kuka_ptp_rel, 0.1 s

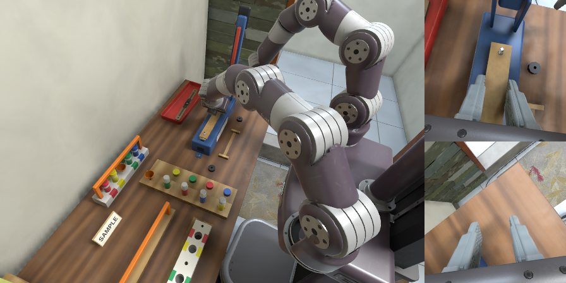R joints 22 21 42 93 -56 27 -39, 387 -409 83, -2 -40 -92, -94 33 -12, 42. L joints -36 52 28 54 53 33 89, 487 -238 83, 6 -58 -81, -99 -10 0, 31. Torso joints 670. Base. Camera 208 466 730, 26 -61 -75, -88 -46 8

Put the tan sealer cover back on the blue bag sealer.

L: GRIP(42.1)
